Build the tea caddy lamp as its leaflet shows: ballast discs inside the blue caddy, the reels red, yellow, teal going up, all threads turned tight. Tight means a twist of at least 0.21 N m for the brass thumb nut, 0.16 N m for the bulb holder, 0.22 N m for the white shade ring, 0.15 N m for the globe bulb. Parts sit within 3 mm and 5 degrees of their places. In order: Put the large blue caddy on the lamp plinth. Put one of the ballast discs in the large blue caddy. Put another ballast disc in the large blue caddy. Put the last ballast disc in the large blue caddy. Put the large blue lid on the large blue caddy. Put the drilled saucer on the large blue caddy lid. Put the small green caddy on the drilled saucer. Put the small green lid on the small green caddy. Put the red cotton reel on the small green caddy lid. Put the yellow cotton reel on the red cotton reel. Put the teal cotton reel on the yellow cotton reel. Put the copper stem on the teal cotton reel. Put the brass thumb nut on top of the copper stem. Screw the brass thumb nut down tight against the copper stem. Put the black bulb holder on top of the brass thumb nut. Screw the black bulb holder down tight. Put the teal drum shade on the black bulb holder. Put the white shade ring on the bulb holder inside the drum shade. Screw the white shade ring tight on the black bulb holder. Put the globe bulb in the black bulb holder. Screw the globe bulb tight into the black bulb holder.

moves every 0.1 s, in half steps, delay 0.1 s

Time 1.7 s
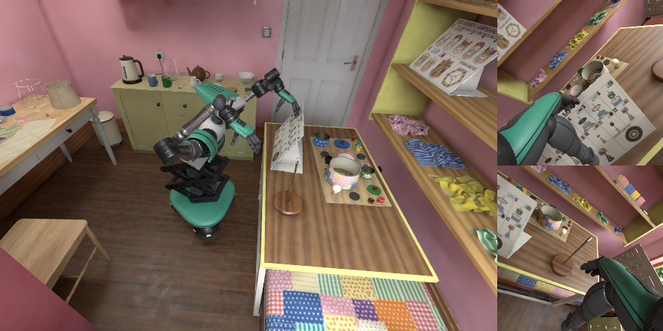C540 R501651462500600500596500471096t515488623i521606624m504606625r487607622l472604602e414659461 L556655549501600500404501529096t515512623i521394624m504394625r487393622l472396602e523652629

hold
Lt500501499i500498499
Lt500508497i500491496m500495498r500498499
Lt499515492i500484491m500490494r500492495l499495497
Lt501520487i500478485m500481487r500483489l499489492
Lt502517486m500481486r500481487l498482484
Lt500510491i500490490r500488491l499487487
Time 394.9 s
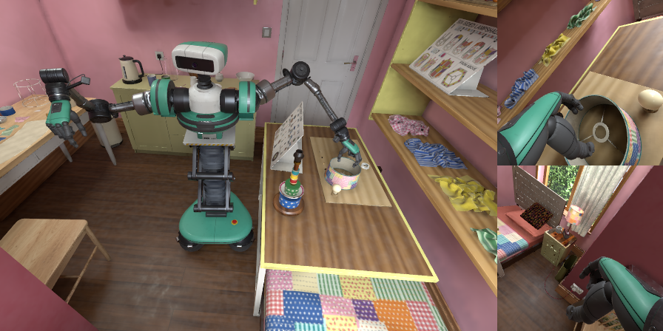C540 R348625429517599501511499401039t515510625i515583626m506544574r490540566l479539559e324638509 L639699498500600500412500547064t515493624i523414625m506414625r490459566l478461559e567603558

hold
Le498516517
Le498532529
Le496540534
L499500503e496540530
Le497540527
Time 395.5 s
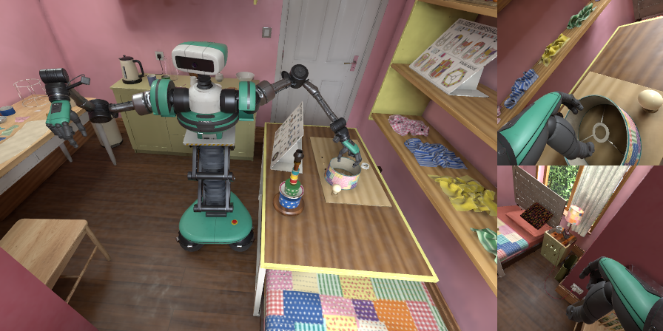C540 R349625429517599501511499401039t515510625i515583626m506544574r490540566l479539559e324638509 L639699498500600500412500547064t515493624i523414625m506414625r490459566l478461559e566608562

L500500500e496534523
Le498520513
hold
hold
hold
L500514500
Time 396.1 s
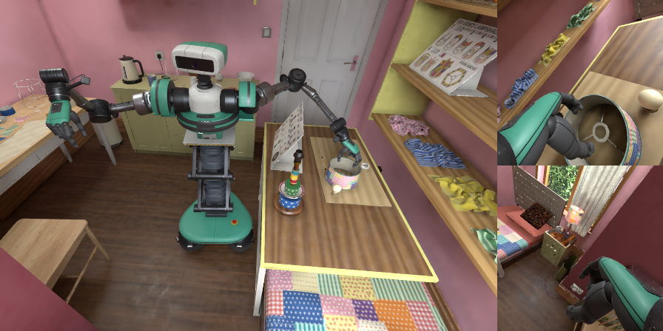C540 R349625429517599501511499401039t515510625i515583626m506544574r490540566l479539559e324638509 L639699498500600500412500547064t515493624i523414625m506414625r490459566l478461559e566614567

L498530501
L498556501500498500500
L500574500
L500586500
L500584500
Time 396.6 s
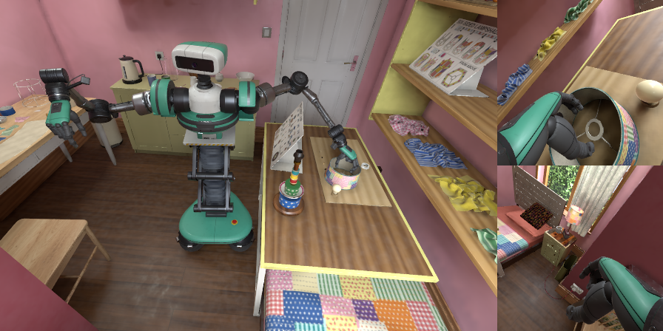C540 R348625429517599501511499401039t515510625i515583626m506544574r490540566l479539559e324638509 L639711498500600500411500546064t515493624i523414625m506414625r490459566l478461559e568617564

L500562500
L500538500499500498500
L501516502
hold
hold
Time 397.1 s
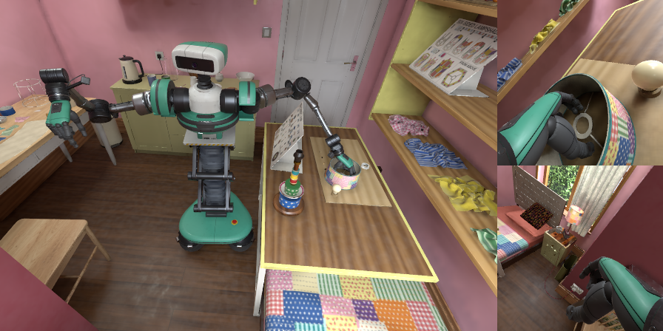C540 R349625429517599501511499401039t515510625i515583626m506544574r490540566l479539559e324638509 L639723498500600500411500546064t515493624i523414625m506414625r490459566l478461559e571622559

hold
Lt500494500i500506500m500506500
Lt500489500i500511500m500511500
Lt500488500i500512500m500512500
Lt500494500i500506500m500503500
Lt500497500i500501500m500501499
Lt501491498i500502499m500504498r500500497l501500498
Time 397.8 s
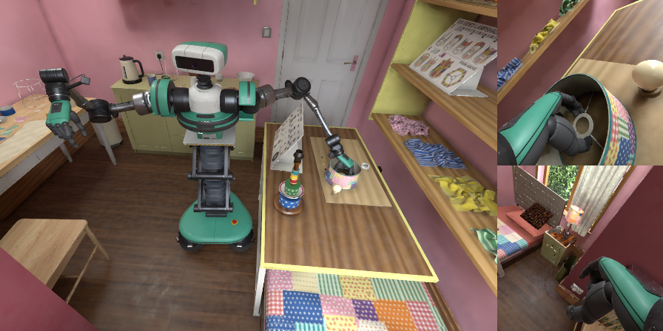C540 R348625429517599501511499401039t515510625i515583626m506544574r490540566l479539559e324638509 L639723498500600500411500546045t515484625i523424625m506423626r490459566l478461559e571622559

Lt501484497i499506499m500507498
Lr500500497l501499497
Lt500484497i499509499m500510498r500500497
Ll500500498
Lr500500497l500500498
Lr500500497l500500498
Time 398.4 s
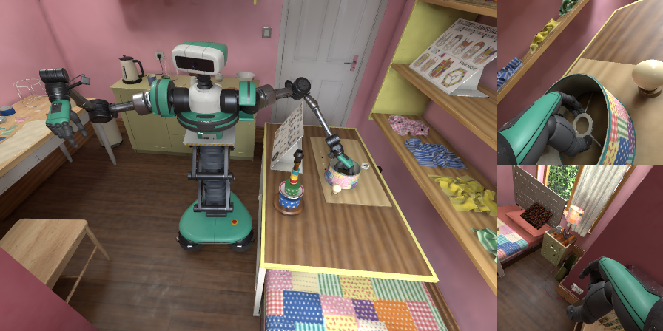C540 R349625429517599501511499401039t515510625i515583626m506544574r490540566l479539559e324638509 L639723498500600500411500546042t515482624i523425625m506424625r490460561l479460555e571622559

hold
L500494500r500499497l500499498
L500474500e493492513
L497450499e488480520
L491424491500506500500r499499499l500499499e482468526
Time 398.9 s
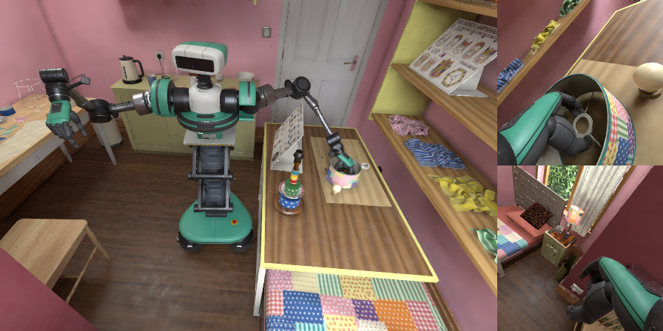C540 R349625429517599501511499401039t515510625i515583626m506544574r490540566l479539559e324638509 L639720498500600500411500546042t515482624i523425625m507424625r490459557l478459552e571622560

L482406485500510500500e479462528
L472394470500518500500
L462392459500524500500r500499499l500500499
L453394453501530502500
L448396451501534502500
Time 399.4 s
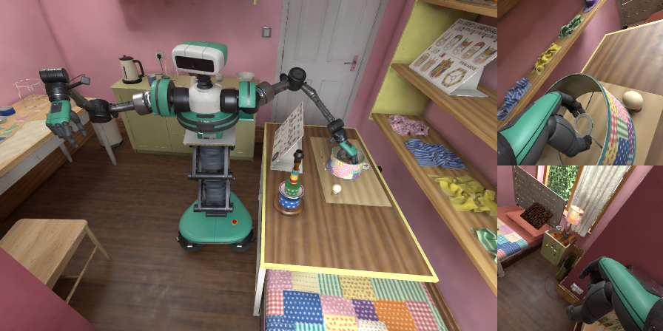C540 R348625429517599501511499401039t515510625i515583626m506544574r490540566l479539559e324638509 L633696492501600500418501558042t515482624i523425625m507424625r490458556l478458551e565613567

L444398449501536502500e484492520
L443402447499538503500
L443402447499538503500
L442404448499540503500
L439404447500542500500
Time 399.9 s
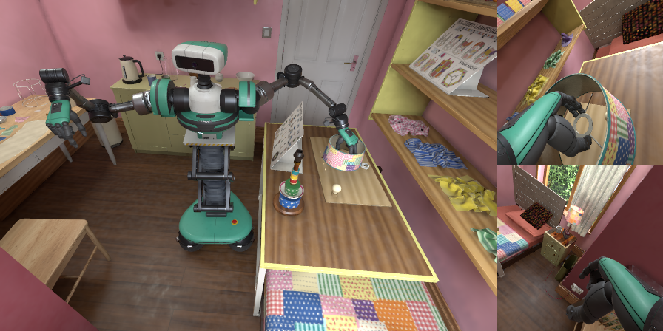C540 R349625429517599501511499401039t515510625i515583626m506544574r490540566l479539559e324638509 L619671479501600500440500580042t515482624i523425625m507424625r490457556l478458551e562610571

L436406446500544500500
L432408446501546502500
L429412446499550503500
L425416447499554503500
L419422449499556503500
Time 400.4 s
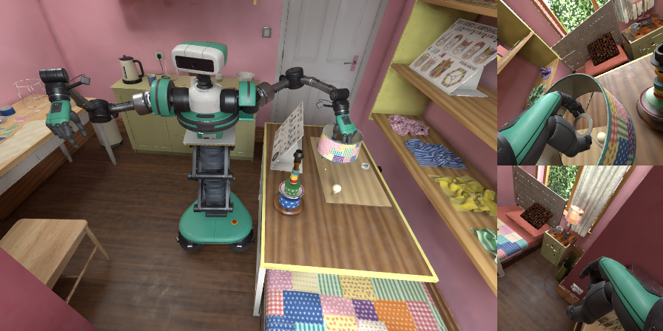C540 R348625429517599501511499401039t515510625i515583626m506544574r490540566l479539559e324638509 L603648466501600500475500597042t515482624i523425625m507424625r490457556l478458551e565611567

L408432450501556502500
L402444451501554502500
L393462451501548502500
L390476453499542503500
L398490460499532503500
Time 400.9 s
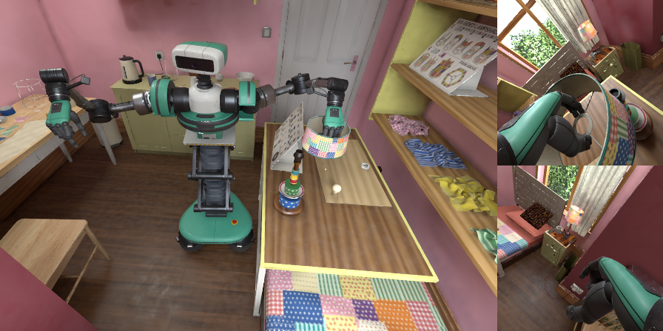C540 R349625429517599501511499401039t515510625i515583626m506544574r490540566l479539559e324638509 L579634454501600500520499598042t515482624i523425625m507424625r490457556l478458551e572615555

L414498468498524501500
L435506477500516500500
L453510485501510502500
L476508493
hold
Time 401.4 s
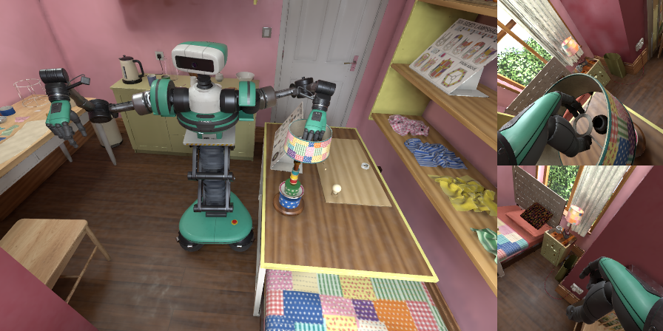C540 R348625429517599501511499401039t515510625i515583626m506544574r490540566l479539559e324638509 L561635447500600501536499593042t515482624i523425625m507424625r490457556l478458551e575616547

hold
hold
L489516504
L477532508
L475540509
L483536507
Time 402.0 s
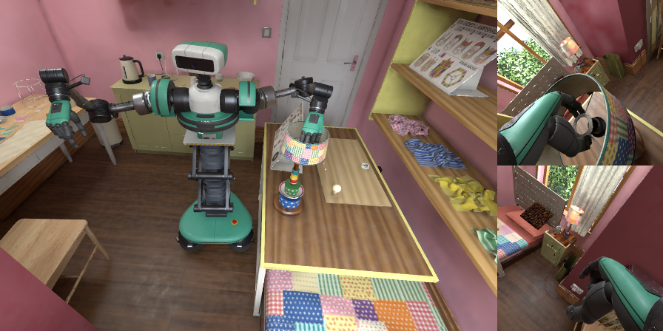C540 R349625429517599501511499401039t515510625i515583626m506544574r490540566l479539559e324638509 L559638448500600501536499593042t515482624i523425625m507424625r490457556l478458551e574616549

L493524504
Lt502483497
hold
hold
L500500500
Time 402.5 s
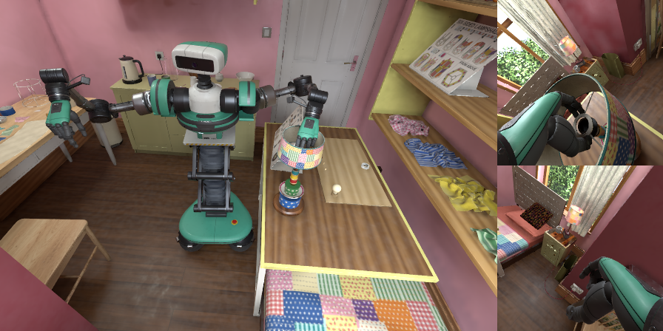C540 R349625429517599501511499401039t515510625i515583626m506544574r490540566l479539559e324638509 L557643448500600500536500593042t515482624i523425625m507424625r490457556l478458551e574615551

L500502500
L500504500
L500506500
L500506500
L500506500
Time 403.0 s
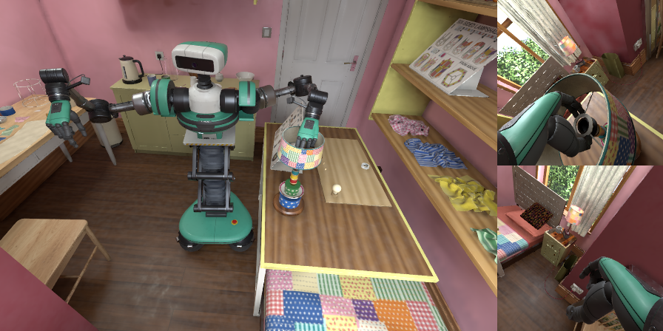C540 R349625429517599501511499401039t515510625i515583626m506544574r490540566l479539559e324638509 L557644448500600500536500593042t516482624i523425625m507424625r490457556l478458551e574615551

L500504500
L500502500
hold
hold
hold
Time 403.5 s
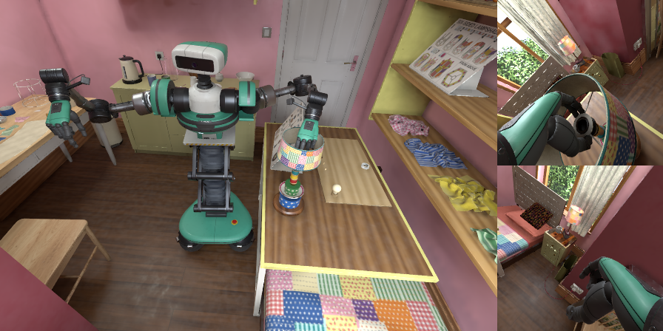C540 R348625429517599501511499401039t515510625i515583626m506544574r490540566l479539559e324638509 L557645448500600501536500593042t516482624i523425625m507424625r490457556l478458551e573615552

L500502500t500483497
L500504500
hold
hold
hold
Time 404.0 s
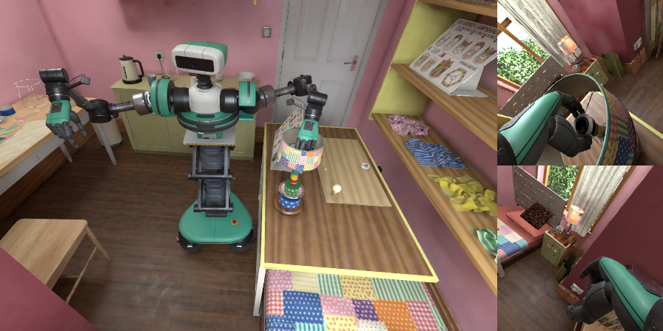C540 R348625429517599501511499401039t515510625i515583626m506544574r490540566l479539559e324638509 L557646448500600500536500593042t516482624i523425625m507424625r490457556l478458551e573615552

L500500500
L500502500
L500504500
hold
hold
hold
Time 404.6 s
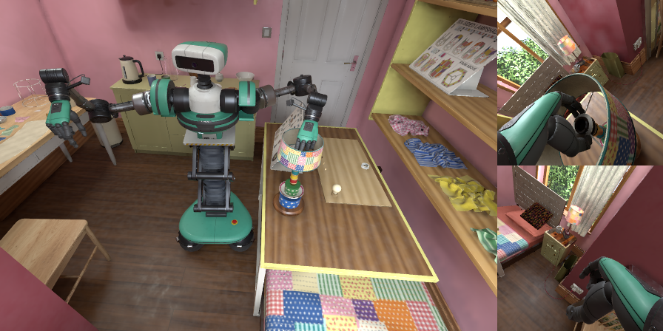C540 R349625429517599501511499401039t515510625i515583626m506544574r490540566l479539559e324638509 L557646448500600500536500593042t516482624i523425625m507424625r490457556l478458551e573615552

L500502500
L500506500
L500510500
L500510500
L500510500
L501510502
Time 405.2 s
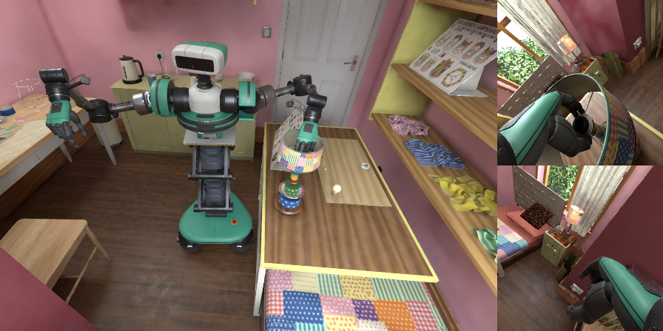C540 R349625429517599501511499401039t515510625i515583626m506544574r490540566l479539559e324638509 L557648448500600501536500593042t515482624i523425625m507424625r490457556l478458551e573615552

L501510502
L500498500
hold
hold
hold
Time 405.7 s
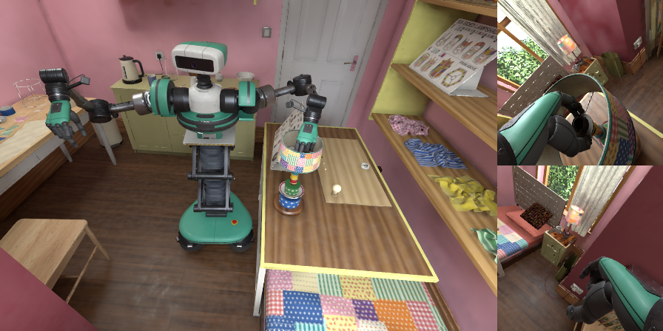C540 R348625429517599501511499401039t515510625i515583626m506544574r490540566l479539559e324638509 L557649448500600500536500593042t515482624i523425625m507424625r490457556l478458551e573615552

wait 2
Lt500487498i500506499m500506499
Lt500496500i500502500m500502500
Lt500501500i500499500m500499500
Lt500501500i500498500m500499500
Lt500501500i500498500m500498500
Lt500502500i500498500m500498500
Lt500506500i500495500m500494500r500501501l500501501
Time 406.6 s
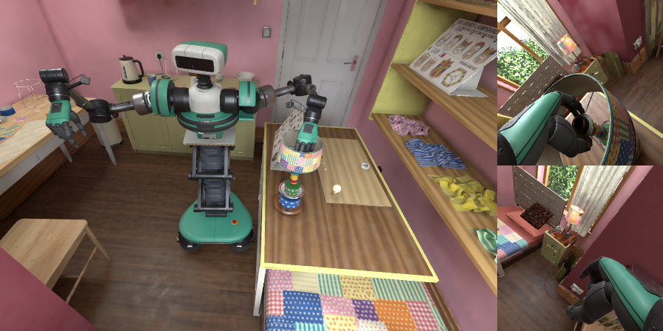C540 R348625429517599501511499401039t515510625i515583626m506544574r490540566l479539559e324638509 L557649448500600500536500593047t515484624i524423625m507422625r490457556l478458551e573615552

Lt500508500i500492500m500493500r500503503
Lt500506500r500502506l501502505
Ll501501504
Lr500500503l501502504
Lr500500502l501501503
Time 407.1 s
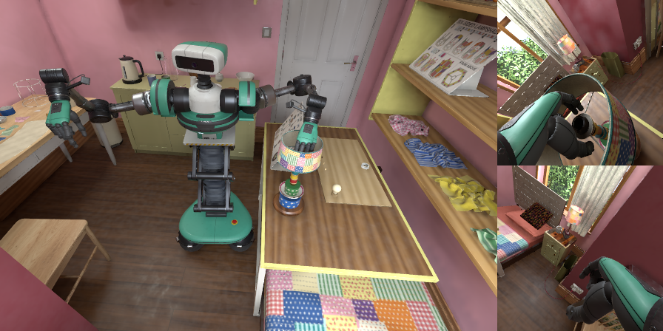C540 R348625429517599501511499401039t515510625i515583626m506544574r490540566l479539559e324638509 L557649448500600500536500593061t515492624i524415625m507415625r490460561l478460555e573615552

Lr500500502
Lr500500502
L500496500r500500502l500500502
L501474502r500500502
L504448503r500500502
L510420506499496498500
L520406512500490500500
